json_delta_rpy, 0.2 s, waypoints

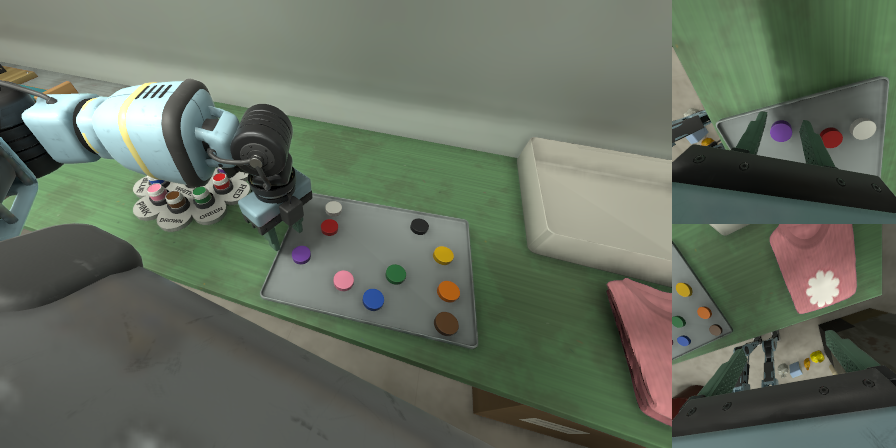R 394 -303 1084, 0 0 -100, 0 -100 0, 110. L 412 246 900, 0 0 -100, 95 -30 0, 47. Base. Head 25 52. Camera 177 32 1318, 56 26 -78, 42 -91 0

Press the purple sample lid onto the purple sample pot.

{"right": {"position": {"x": 0.1, "y": 0.2, "z": -0.5}}, "left": {"position": {"x": -5.0, "y": -24.9, "z": -9.1}, "rotation": {"roll": -0.2, "pitch": 0.0, "yaw": 0.0}}}
